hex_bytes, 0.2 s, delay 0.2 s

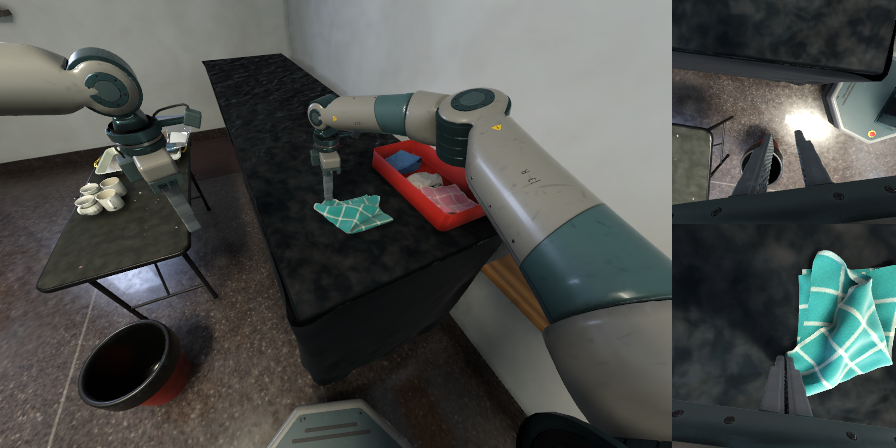R -24 499 609, 1 100 -2, 23 -2 -97, 2. L -309 361 363, 0 100 0, 65 0 -76, 34. Base. Head -6 46. Camera 522, 0 72 69, 100 0 0

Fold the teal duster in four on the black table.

86980577E815805853FFF800800800800800800BBF800800800800800
